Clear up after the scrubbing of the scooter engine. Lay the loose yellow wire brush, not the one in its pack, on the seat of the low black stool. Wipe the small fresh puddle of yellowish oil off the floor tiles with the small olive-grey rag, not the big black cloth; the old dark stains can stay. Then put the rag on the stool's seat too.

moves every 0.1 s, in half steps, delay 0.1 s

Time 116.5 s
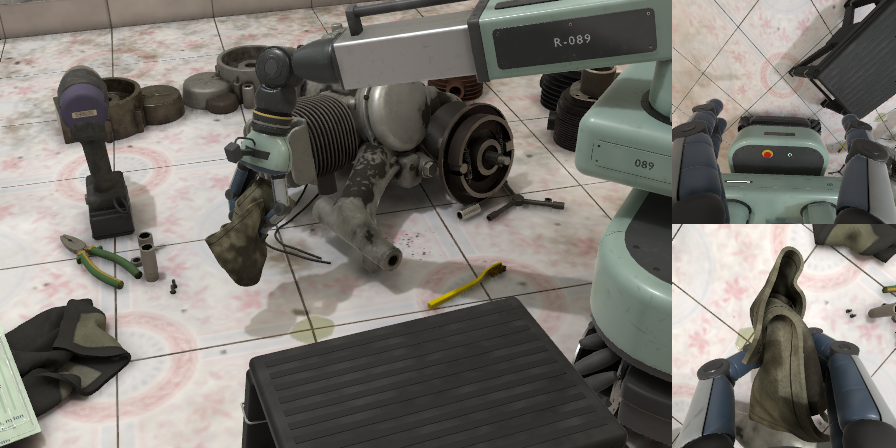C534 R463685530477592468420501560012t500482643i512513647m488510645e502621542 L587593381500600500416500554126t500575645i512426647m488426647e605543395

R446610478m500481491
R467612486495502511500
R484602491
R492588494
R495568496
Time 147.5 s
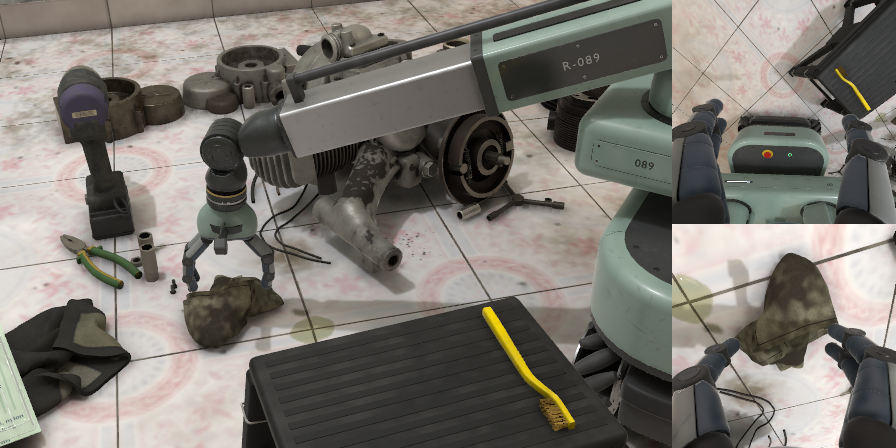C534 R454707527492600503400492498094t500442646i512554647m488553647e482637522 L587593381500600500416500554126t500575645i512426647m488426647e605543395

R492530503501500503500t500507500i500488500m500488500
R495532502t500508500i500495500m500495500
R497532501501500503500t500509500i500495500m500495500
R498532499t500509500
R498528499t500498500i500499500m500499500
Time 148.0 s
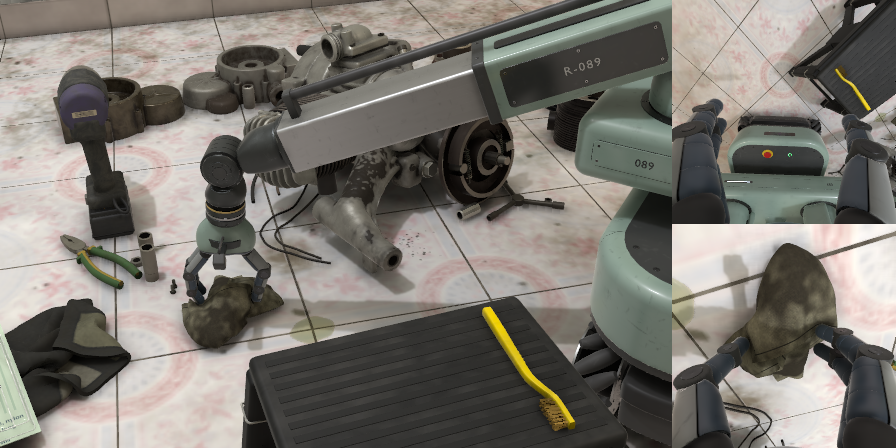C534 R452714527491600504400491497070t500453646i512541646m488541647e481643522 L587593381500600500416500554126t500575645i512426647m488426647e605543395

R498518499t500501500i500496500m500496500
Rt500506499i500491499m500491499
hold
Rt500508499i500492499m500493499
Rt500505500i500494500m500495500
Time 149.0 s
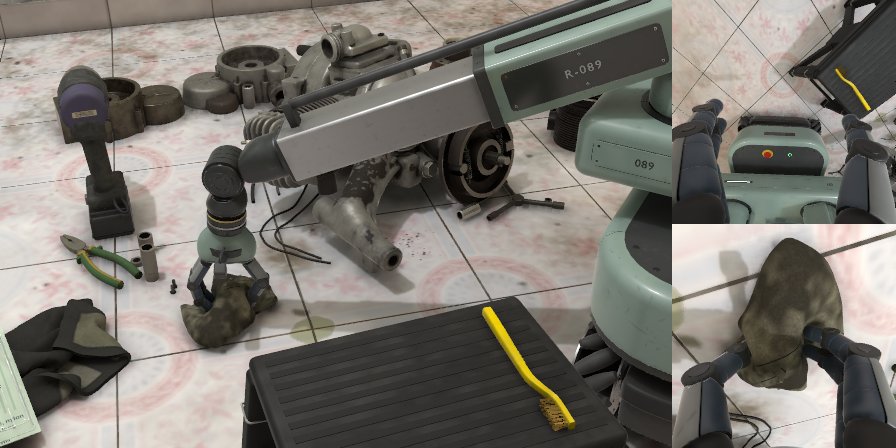C534 R452717527490599504400491497047t500464645i512529646m488528646e481646522 L587593381500600500416500554126t500575645i512426647m488426647e605543395

R502512501t500505500i500495500m500495499
Rt500515497i500488498m500488497
Rt500525493i500480495m500481494
R500500500t500527491i500477493m500479493
R500494500t500521492i500480493m500482494
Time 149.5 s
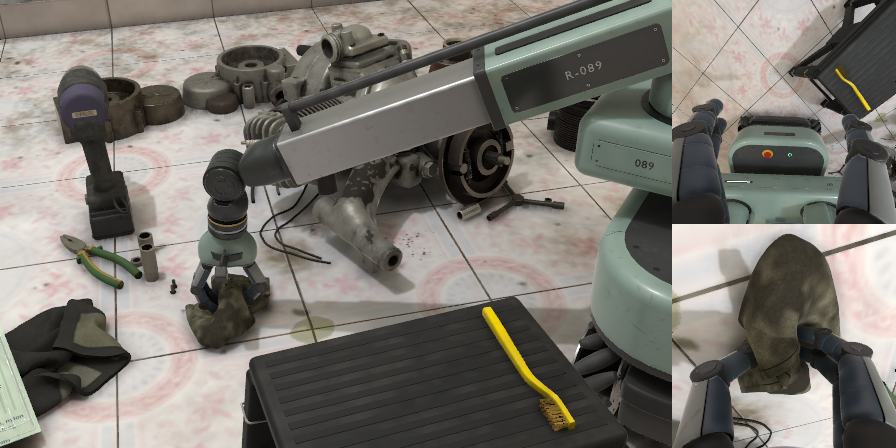C534 R452718527490599504400491497015t500482641i512515643m488514643e481648522 L587593381500600500416500554126t500575645i512426647m488426647e605543395

R503478499t500517494i500483495m500484496
R508458497t500517493i500483494m500484495
R513432495501500498500t500518492i500483494m500484494
R523412492t500519492i500483494m500483494
R533392488499500497500
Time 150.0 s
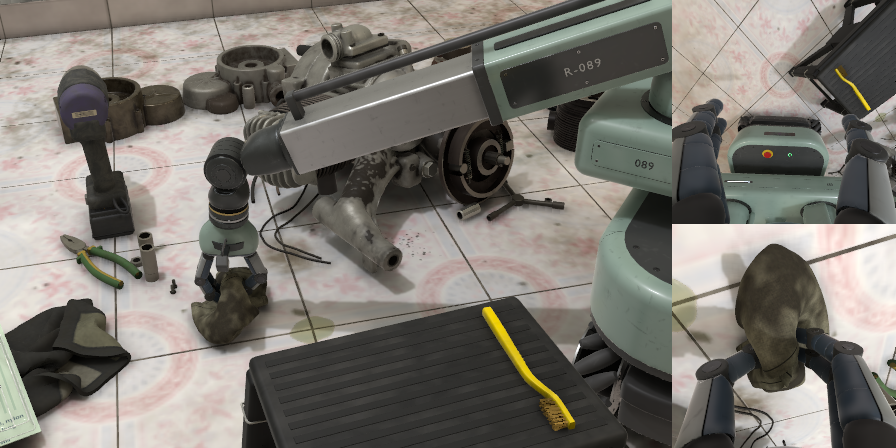C534 R454712527491600504400491498012t500483642i512512644m488511644e482643522 L587593381500600500416500554126t500575645i512426647m488426647e605543395

R553388481500500496500t500520491i500483493m500483493
R576396473499500493500t500521491i500482493m500483493
R599416465497498490500i500482492
R616442461496500490500t500522490m500483492
R618474460496500490500t500523490m500482492
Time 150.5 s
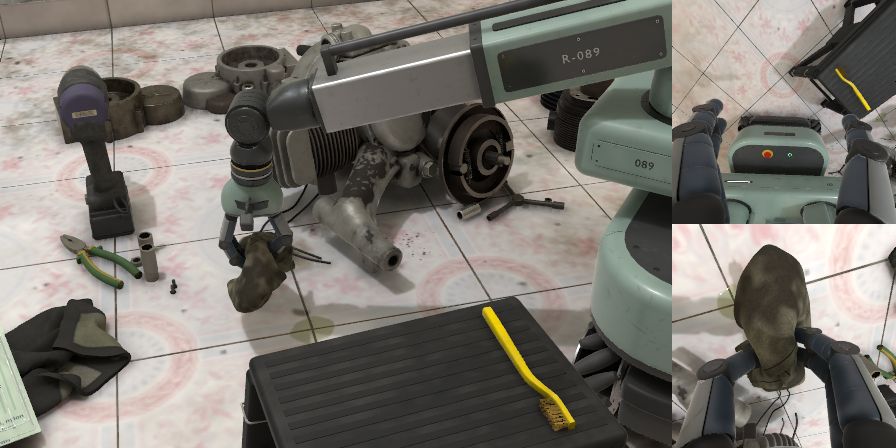C534 R468692522494600503400494497012t500482643i512510645m488510645e493625518 L587593381500600500416500554126t500575645i512426647m488426647e605543395

R608522464496500490500
R585564472i500482492
R553594483
R525604491
R510598496499500497500
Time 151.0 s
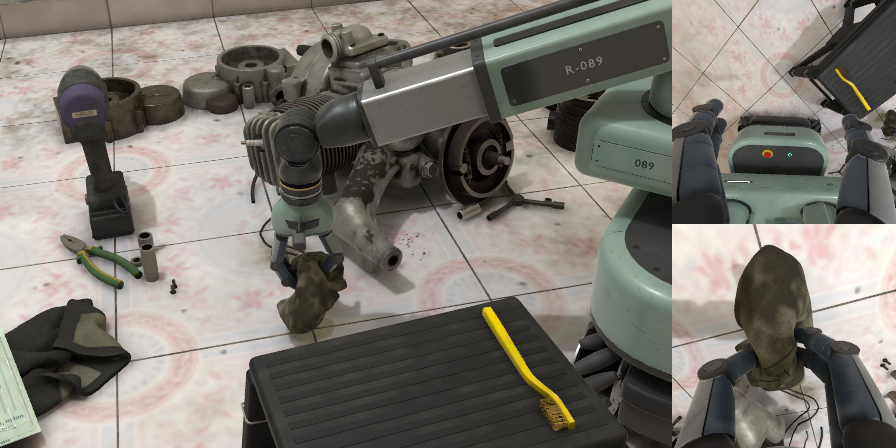C534 R486703515499600501400499497011t500482643i512510645m488510645e510632513 L587593381500600500416500554126t500575645i512426647m488426647e605543395

R503586499
R502568501
R502550501m500482492
hold
R500512500
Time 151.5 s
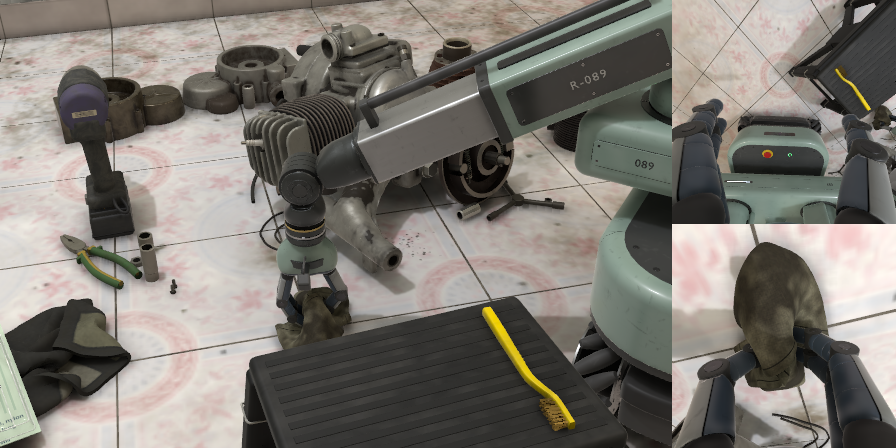C534 R486716515500600500400500497011t500482644i512510645m488510645e509643513 L587593381500600500416500554126t500575645i512426647m488426647e605543395

R500502500t500524489
hold
hold
R500500496
R501500483
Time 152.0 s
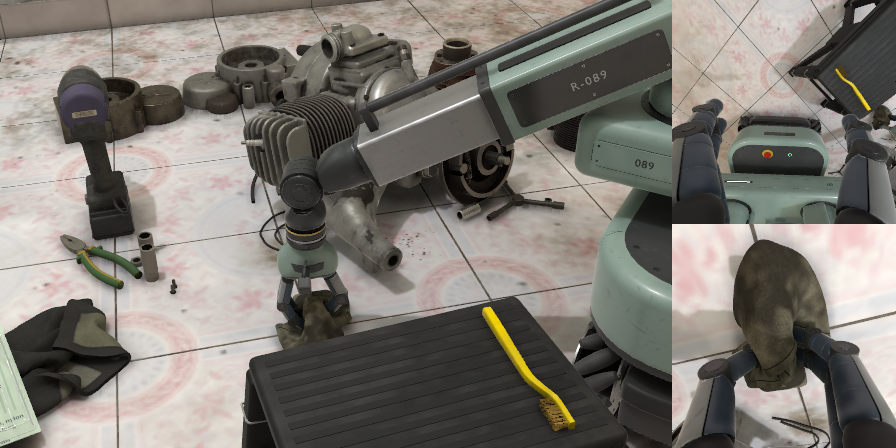C534 R486717515500600500400500497011t500482644i512510645m488510645e509645513 L587593381500600500416500554126t500575645i512426647m488426647e605543395

R498502467
R498502452
R499502445
R502500449
R508502464
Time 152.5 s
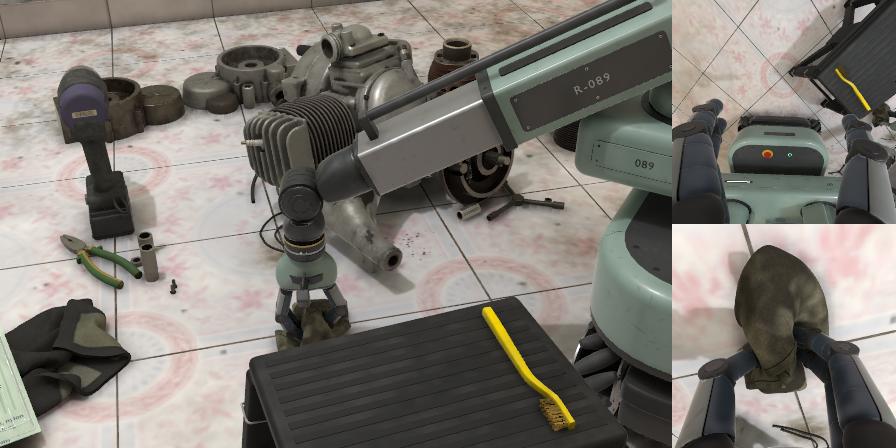C534 R486717508500600500400500497011t500482644i512510645m488510645e508645508 L587593381500600500416500554126t500575645i512426647m488426647e605543395

R522502488
R531502513
R534502538
R529502560
R518502577
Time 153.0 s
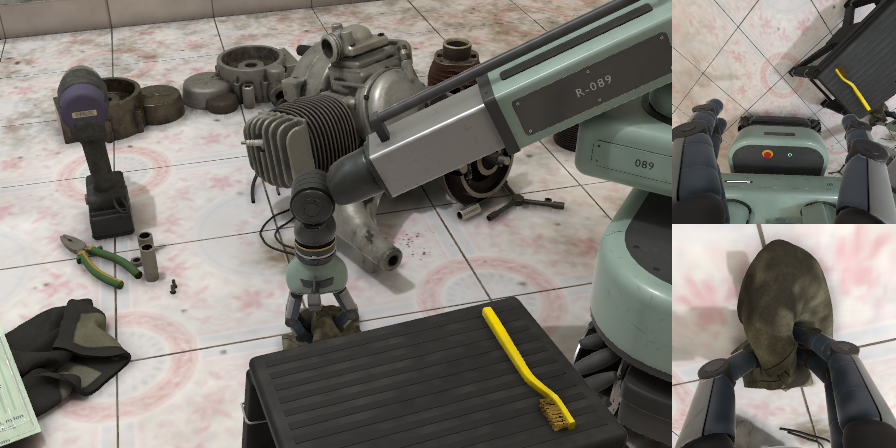C534 R491718508500600500400500497011t500482644i512510645m488510645e512645506 L587593381500600500416500554126t500575645i512426647m488426647e605543395

R505502582
R490502582
R477502573
R466502557
R459502537
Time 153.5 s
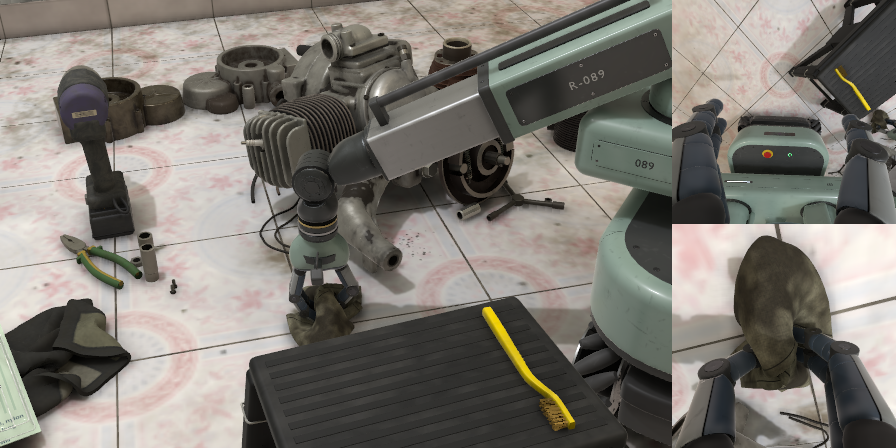C534 R489718523500600500400500497011t500482644i512510645m488510645e511645520 L587593381500600500416500554126t500575645i512426647m488426647e605543395

R455502514
R455502488
R460502462
R468502441
R483502426
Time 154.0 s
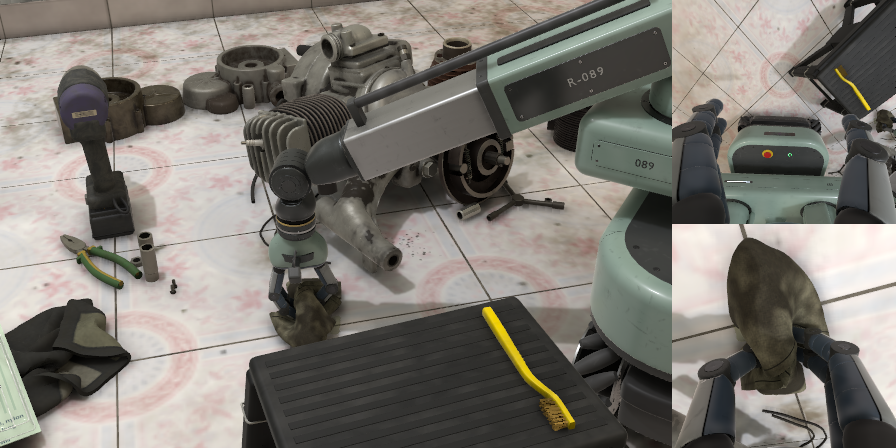C534 R482718522500600500400500497011t500482644i512510645m488510645e505646520 L587593381500600500416500554126t500575645i512426647m488426647e605543395

R497502419
R511502420
R525504428
R536504444
R540504465
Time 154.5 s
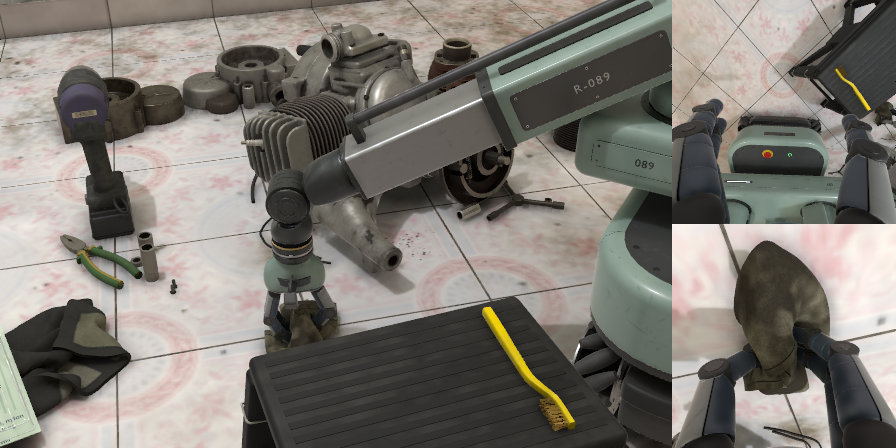C534 R483718506500600501400500497011t500482644i512510645m488510645e506646506 L587593381500600500416500554126t500575645i512426647m488426647e605543395

R534502490i500481492
R526504515
R521504539i500481491
R514504560
R507504577
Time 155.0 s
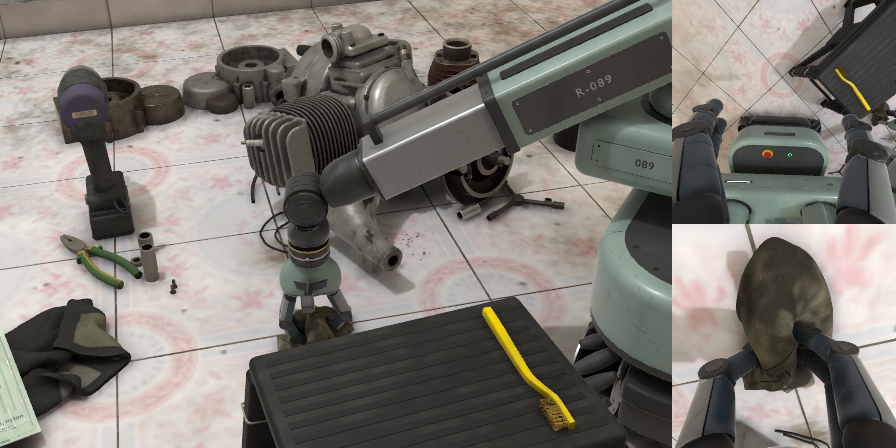C534 R488718507500600500400500497011t500482644i512510645m488510645e510646506 L587593381500600500416500554126t500575645i512426647m488426647e605543395

R501504582
R496504583
R490502576
R486504559
R482504538
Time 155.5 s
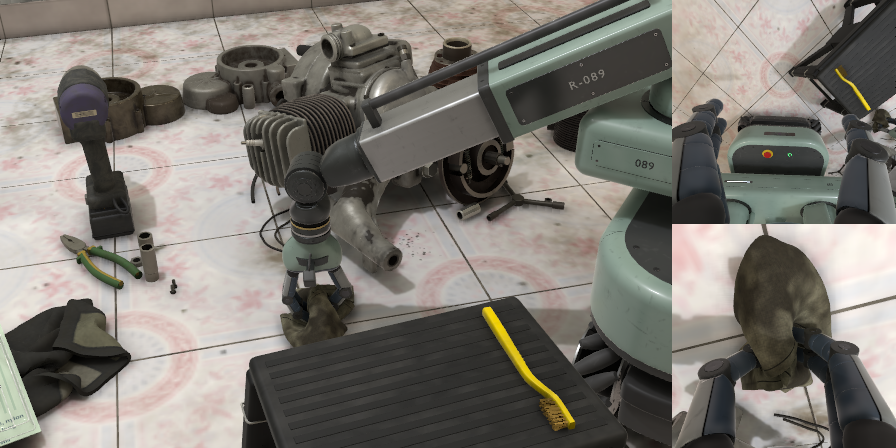C534 R488718522500600500400500497011t500482644i512510645m488510645e510646518 L587593381500600500416500554126t500575645i512426647m488426647e605543395

R481502514
R482502491
R484502465m500482492
R487504443
R494504426
